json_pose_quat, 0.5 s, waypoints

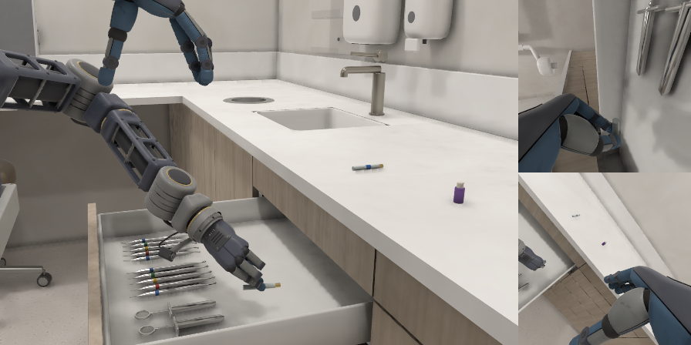R 497 -109 1008, 0 0 -100, 100 0 0, 81, tips 13 -10 103, 18 89 104, 3 90 105, -11 90 102. L 665 51 652, 68 -10 -72, 0 99 -14, 0, tips 11 -28 105, 14 -45 106, 5 -37 59, -9 -34 52. Camera 433 -660 1053, 30 91 -27, 95 -31 0
{"right": {"position": [0.497, -0.109, 1.008], "rotation": [0.000, -0.707, -0.707, 0.001], "gripper": 0.081, "thumb": [0.013, -0.010, 0.103], "index": [0.018, 0.089, 0.104], "middle": [0.003, 0.090, 0.105], "ring": [-0.011, 0.090, 0.102]}, "left": {"position": [0.665, 0.051, 0.652], "rotation": [0.367, -0.024, 0.927, -0.066], "gripper": 0.000, "thumb": [0.011, -0.028, 0.105], "index": [0.014, -0.045, 0.106], "middle": [0.005, -0.037, 0.059], "ring": [-0.009, -0.034, 0.052]}}

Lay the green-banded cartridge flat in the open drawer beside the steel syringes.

{"right": {"rotation": [0.000, -0.707, -0.707, 0.000]}, "left": {"position": [0.666, 0.052, 0.601], "rotation": [0.367, -0.024, 0.928, -0.064], "thumb": [0.012, -0.035, 0.103], "index": [0.015, -0.040, 0.105]}}
